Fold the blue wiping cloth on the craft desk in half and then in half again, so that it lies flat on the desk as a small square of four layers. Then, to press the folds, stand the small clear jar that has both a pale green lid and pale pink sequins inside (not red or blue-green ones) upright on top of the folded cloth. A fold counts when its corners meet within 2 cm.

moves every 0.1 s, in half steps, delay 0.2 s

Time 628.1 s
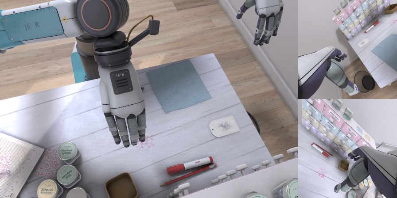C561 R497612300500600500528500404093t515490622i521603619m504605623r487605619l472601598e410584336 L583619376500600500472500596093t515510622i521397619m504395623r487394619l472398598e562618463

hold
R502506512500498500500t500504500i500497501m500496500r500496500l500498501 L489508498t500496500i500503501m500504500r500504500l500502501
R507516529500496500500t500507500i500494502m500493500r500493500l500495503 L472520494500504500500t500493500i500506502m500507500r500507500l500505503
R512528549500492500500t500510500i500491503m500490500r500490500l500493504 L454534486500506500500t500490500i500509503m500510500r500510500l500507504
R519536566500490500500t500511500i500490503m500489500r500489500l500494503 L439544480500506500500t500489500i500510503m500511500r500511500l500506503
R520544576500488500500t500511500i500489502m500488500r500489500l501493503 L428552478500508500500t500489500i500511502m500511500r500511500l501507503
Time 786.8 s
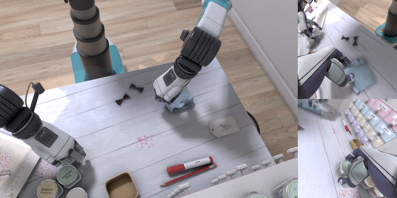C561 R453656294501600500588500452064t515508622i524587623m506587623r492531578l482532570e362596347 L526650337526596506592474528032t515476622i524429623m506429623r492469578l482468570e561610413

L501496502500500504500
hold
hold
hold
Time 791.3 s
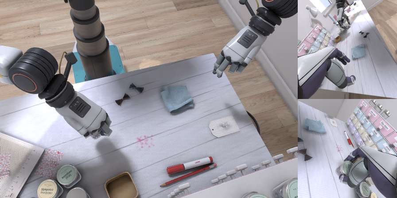C561 R475643309500600500586500449040t516517622i524572623m506572623r492528564l483531556e372594342 L564633350500600500574500567046t515483622i524422623m506422623r492469578l482468570e575597443

R586496553500504500500t501531490
R585498553
R586500553500502500500
R587500554498504501500e588506501
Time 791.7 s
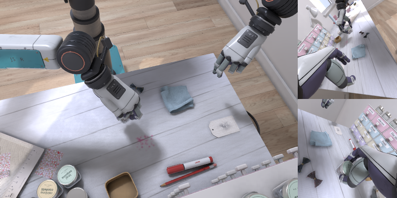C561 R494643320500600500585500448040t515517622i524572623m506573623r492528564l483531556e388596339 L564633350500600500574500567046t515483622i524422623m506422623r492469578l482468570e575597443

R586500553e589502504
R586500551500502500500e588504511
R577506544500502500500e579508517
R567512536499502498500e569508519
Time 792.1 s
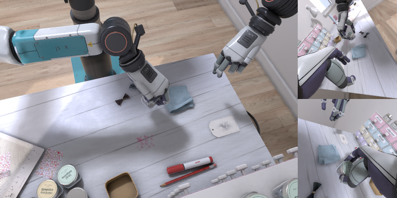C561 R513643332499600500584500446040t515517622i524572623m506573623r492528564l483531556e407598339 L564633351500600500574500567046t515483622i524422623m506422623r492469578l482468570e575597443

R560518528
R554520524
R544522520
R535518512
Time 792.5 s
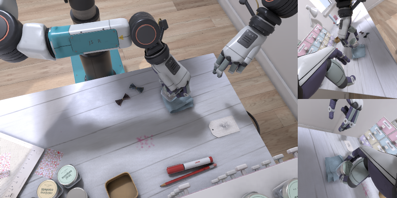C561 R530647340500600500583500445040t515517622i524572623m506573623r492528564l483531556e426600345 L564633350500600500574500567046t515483622i524422623m506422623r492469578l482468570e575597443

R517510506
hold
hold
R500498500
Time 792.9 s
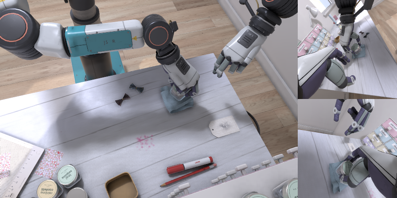C561 R534650342500600500583500445040t515517622i524572623m506573623r492528564l483531556e431602347 L564633351500600500574500567046t515483622i524422623m506422623r492469578l482468570e575597443

R500500500
R500510500
R500520500
R501522502
R501516502
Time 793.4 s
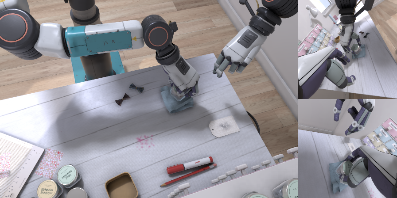C561 R534651341500600500583500445040t515517622i524572623m506573623r492528564l483531556e431602347 L564633351500600500574500567046t515483622i524422623m506422623r492469578l482468570e575597443

R500508500
hold
hold
hold
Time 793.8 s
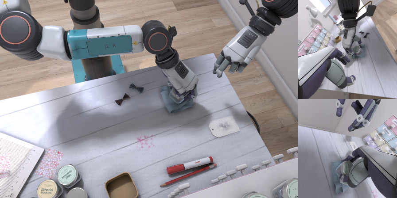C561 R535655341500600500583500445040t515517622i524572623m506573623r492528564l483531556e431604348 L564633350500600500574500567046t515483622i524422623m506422623r492469578l482468570e575597443

Rt501516497i499492499m500490497r500500499
Rt501500500i501500500m501500500r500500501l500500501
Rt500499500i500501500m500501500r499500500l499500500
Rr500500499l500500499
Rt499500500i499500500m499501500r500500499l501500500
Rt500499500i500501500l501500500
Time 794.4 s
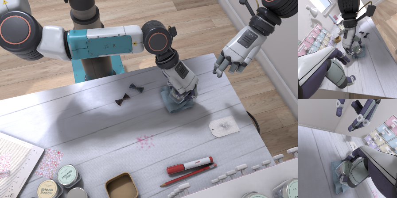C561 R535655341500600500583500445044t515515622i524573623m506574623r492528565l483531557e431604348 L564633350500600500574500567046t515483622i524422623m506422623r492469578l482468570e575597443

Rt500496500i500505500m500505500r500500501l500500501
Rt500493499i500511499m500509499r500500503l500500506
Rt500493500i500511500m501510500r499502509l500499507
Rt500497500r499501507l500501507
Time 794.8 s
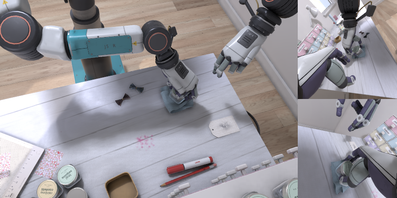C561 R535655341500600500583500445047t515514622i524575623m506576623r492528564l483531556e431604348 L564633350500600500574500567046t515483622i524422623m506422623r492469578l482468570e575597443

Rl500501505
Rt500501500m500501500r500501503l500501503
Rt500501500r500501503l500500502
Rr500501503l500501502
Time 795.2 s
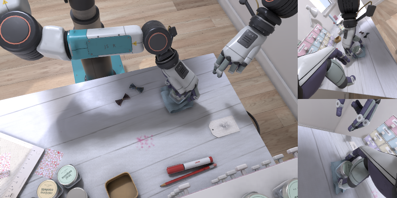C561 R535655341500600500583500445063t515508622i524586623m506586623r492529573l482531564e431604348 L564633350500600500574500567046t515483622i524422623m506422623r492469578l482468570e575597443

Rr500501503l500501502
Rr500501503l500501505
hold
R498498501
R498486501
R500468500
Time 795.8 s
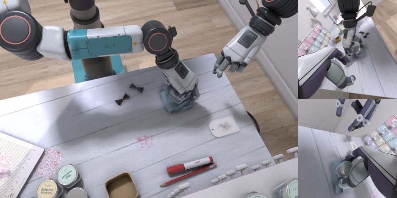C561 R535655341500600500583500445062t515509622i524586623m506586623r492531578l482532569e431604348 L564633350500600500574500567046t515483622i524422623m506422623r492469578l482468570e575597443

R499456503
R493450505e497472486
R481448512e487470482
R464446524
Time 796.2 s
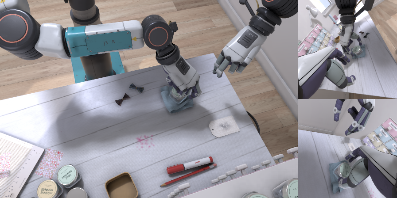C561 R534649342500600500583500445062t515509622i524586623m506586623r492531578l482532570e431602347 L564633351500600500574500567046t515483622i524422623m506422623r492469578l482468570e575597443

R453446533
R445446536
R448454533501500502500
R462468525
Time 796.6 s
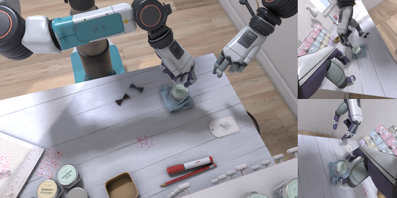C561 R527637346501600500583499445062t515509622i524586623m506586623r492531578l482532570e425597343 L564633351500600500574500567046t515483622i524422623m506422623r492469578l482468570e575597443

R479480517
hold
R498498501
hold
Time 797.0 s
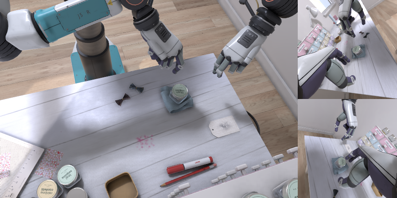C561 R519630352500600500583500445062t515509622i524586623m506586623r492531578l482532570e420594341 L564633351500600500574500567046t515483622i524422623m506422623r492469578l482468570e575597443

hold
hold
hold
hold
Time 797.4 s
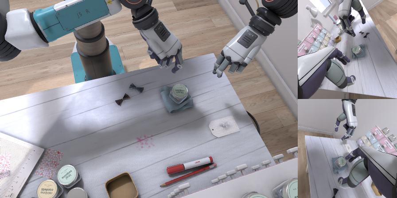C561 R519630352500600500583500445062t515509622i524586623m506586623r492531578l482532570e420594341 L564633351500600500574500567046t515483622i524422623m506422623r492469578l482468570e575597443

hold
hold
hold
hold
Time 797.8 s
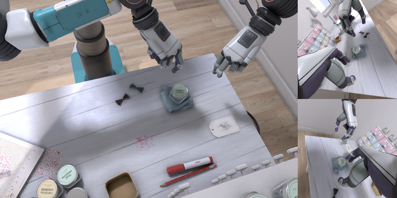C561 R519630352500600500583500445062t515509622i524586623m506586623r492531578l482532570e420594341 L564633350500600500574500567046t515483622i524422623m506422623r492469578l482468570e575597443

hold
hold
hold
hold
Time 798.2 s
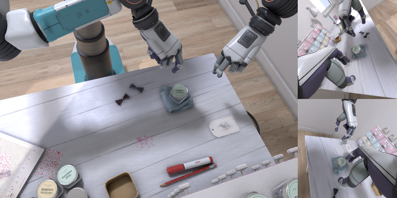C561 R519630352500600500583500445062t515509622i524586623m506586623r492531578l482532570e420594341 L564633350500600500574500567046t515483622i524422623m506422623r492469578l482468570e575597443

done
